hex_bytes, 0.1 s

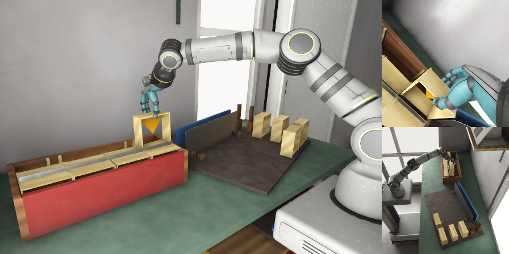R -121 202 784, 3 100 6, -62 -3 78, 38, tips 13 14 104, 20 65 105, 6 65 106. Base. Camera 428, 1 30 95, 100 -2 0

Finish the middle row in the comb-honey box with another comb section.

7F1809863819821800B60800800800800800800800800800800800800
